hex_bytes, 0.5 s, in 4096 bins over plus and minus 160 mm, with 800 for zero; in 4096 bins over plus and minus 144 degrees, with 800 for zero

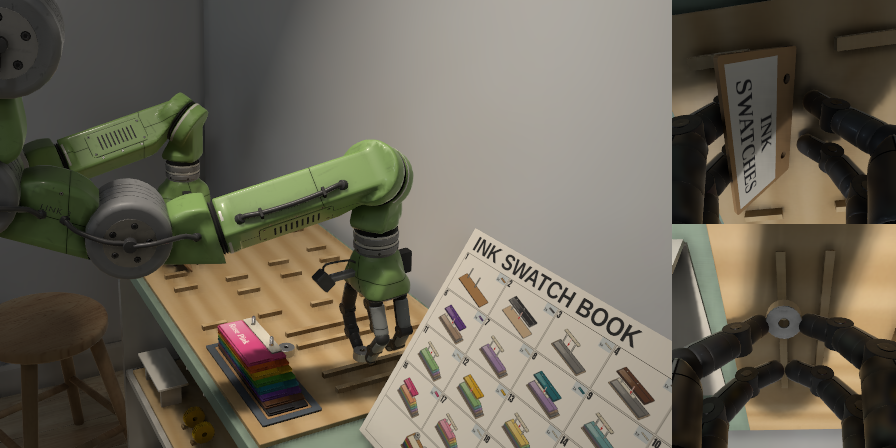R 85 557 926, 7 100 4, -48 0 88, 19, tips 18 -17 147, 18 18 147, -18 8 144, -18 -8 143. L -247 604 1293, 0 100 0, 94 0 34, 23, tips 18 20 147, 18 -19 147, -18 -19 147, -18 18 147. Base. Camera 1368, 2 38 93, 100 -5 0

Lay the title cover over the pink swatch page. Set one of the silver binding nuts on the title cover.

800800800800800800F8B800800800800800800800800800800800800800800800800800800D6D7FD7CC7F380081C7F48008247F98007EA7F7800800800
